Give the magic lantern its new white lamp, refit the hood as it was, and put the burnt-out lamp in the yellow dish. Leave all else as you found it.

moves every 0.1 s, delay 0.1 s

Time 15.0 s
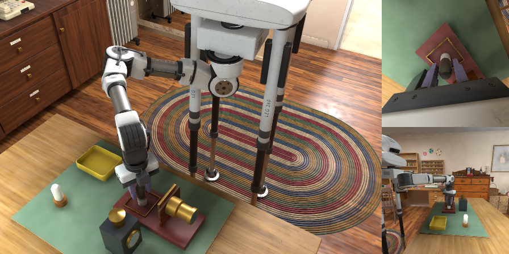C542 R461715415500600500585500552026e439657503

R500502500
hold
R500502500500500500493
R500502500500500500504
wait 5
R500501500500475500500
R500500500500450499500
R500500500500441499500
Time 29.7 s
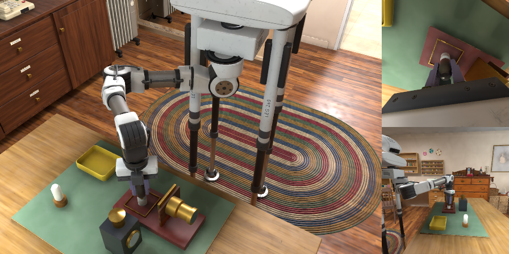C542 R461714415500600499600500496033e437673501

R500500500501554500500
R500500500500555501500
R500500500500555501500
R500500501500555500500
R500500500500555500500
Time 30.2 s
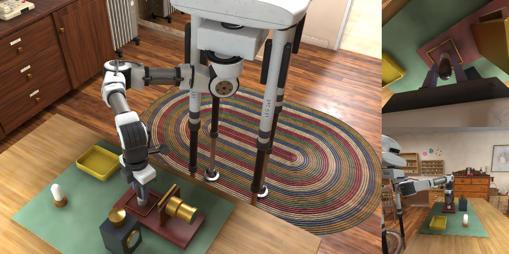C542 R461714415500600500558500418035e437669501

R500500500500555500500
R500500500500555500500
R500500500500556500500
R500500500500556501500
R500500500500555501500
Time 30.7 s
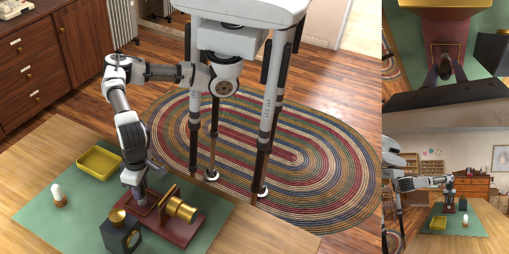C542 R461714415500600500449500414035e438662502

R500500501500555500500
R500500500500555500500
R500500500500555501500
R500500500500555501500
R500500500500555500500
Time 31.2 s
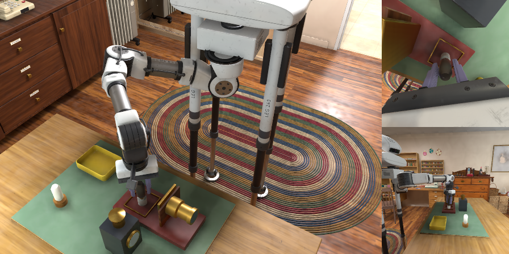C542 R461714415500600500401500489035e439657502

R500500500500555500500
R500500500500555501500e504487501
R500500500500552501487e499502500
R500500500500534500500
R500500500500510500500e498506500
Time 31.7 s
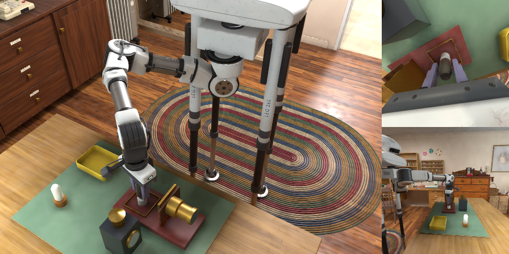C542 R461714415500600500438500578028e441652503

R500500500500480500500
R500499500500456500500
R500499500500446500500
R500499500500444500494
R500499500500444499500
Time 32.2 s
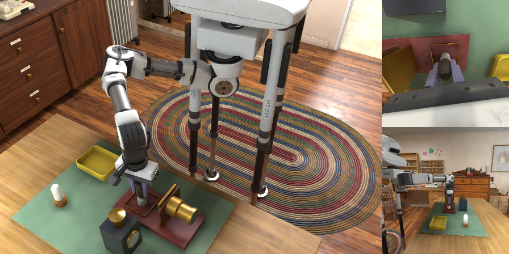C542 R461714415500600500401500517026e439658502

R500499500500444499500
R500498500500444499500
R500498500500444499500
R500498500500444499500
R500498500500444499500
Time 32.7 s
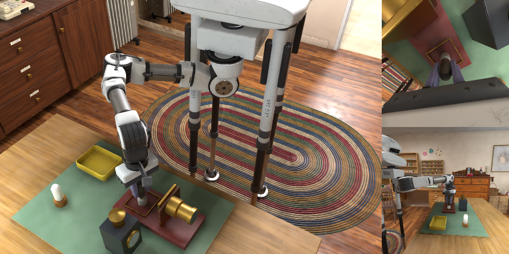C542 R461714415499600500429499430026e438663502

R500498500501444499500
R500498500501444499500
R500498500501444499500
R500498500501444499500
R500498500501444499500e500502498
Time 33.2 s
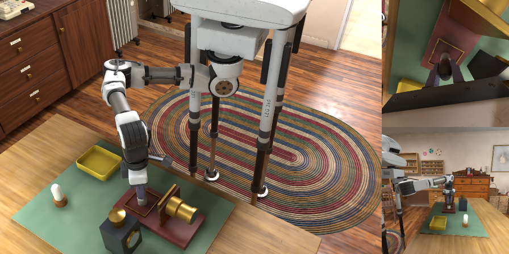C542 R461714415499600499535499406026e437669501

R500498500501444499500e501494499
R500498500501444499500
R500498500501444499500
R500496500501444500500
R500495500501448500500
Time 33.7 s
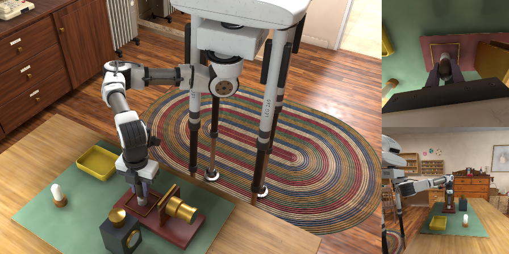C542 R461713415500600499599500484026e437670501

R501498500501468500500
R500500500500489500500
R500501500500498500500
R500500500
hold
R500499500
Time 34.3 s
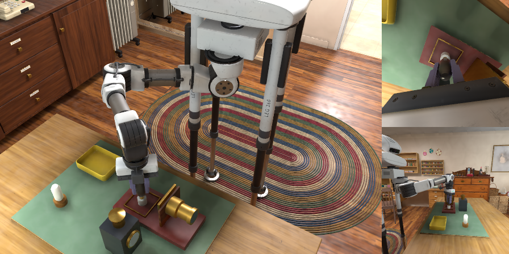C542 R461713415500600500599500513026e437671500

R500494500500502500500
R499487501500504500500
R495483505499508501500
R488483510499512502500
R477492519497518504500
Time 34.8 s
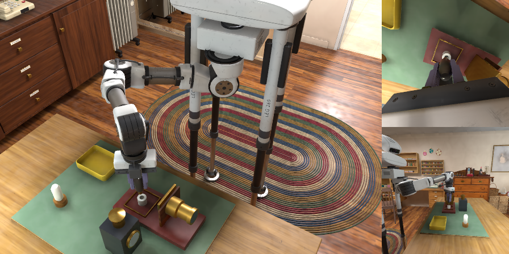C542 R458706417498600499600502502026e437667503

R469503526495523506500
R463508531494527507500
R461508534493528507500
R460508535492528507500
R459508534491529506500
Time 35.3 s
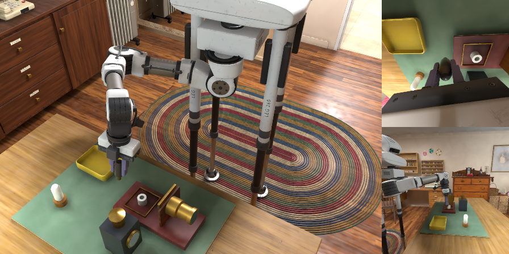C542 R439709434484598491588510453026e438668527

R459508534490529505500
R460508533489527505500
R464507531490524505500
R469506527491522504500
R478505519493516502500
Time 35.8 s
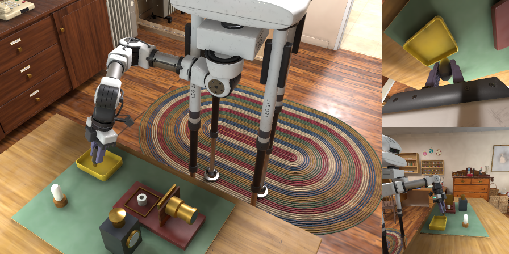C542 R418713451469594484554504416026e444674549

R486503512495510501500
R493501506
R498500501499501501500
hold
R500500500
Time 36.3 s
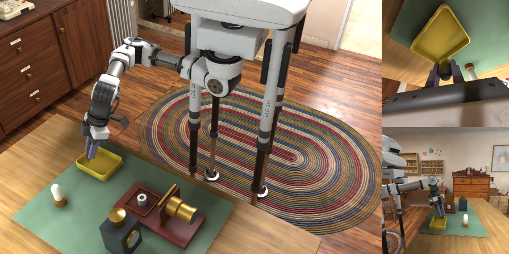C542 R414714454466593482546500411026e445676553

R500501500
R500505501
R500510501
R500515502e499511502
R500519502500500500507e501513503
R499517502e501510503
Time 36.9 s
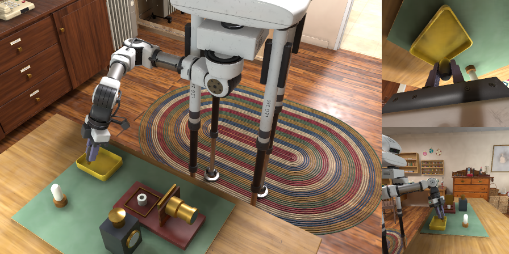C542 R414719455466593482547500412026e446680554

R500513501e501506503
R504509502e502506503
R507507504
R510509506
R513512507501500498500
